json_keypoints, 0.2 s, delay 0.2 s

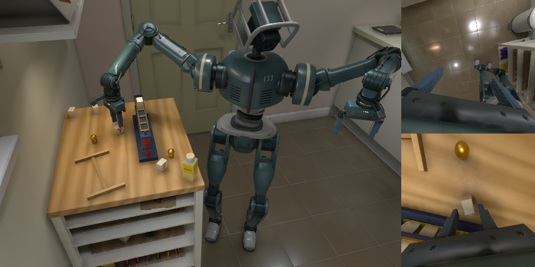R 230 -584 1049, 0 0 -100, -57 -82 0, 44. L 309 382 1209, 0 0 -100, 0 -100 0, 110. Base. Camera 1250 3 1845, -78 -15 -61, -20 98 2
{"right": {"points": [230.0, -584.5, 1168.9, 248.3, -557.4, 1049.0, 211.7, -610.5, 1048.7]}, "left": {"points": [308.5, 382.2, 1329.1, 308.5, 317.1, 1209.1, 308.5, 447.1, 1209.0]}, "base": [0.0, 0.0, 0.000]}

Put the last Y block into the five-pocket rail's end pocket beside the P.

{"right": {"points": [229.9, -583.6, 1136.9, 247.3, -559.4, 1017.0, 213.8, -608.1, 1016.8]}, "base": [0.0, -0.1, 0.000]}
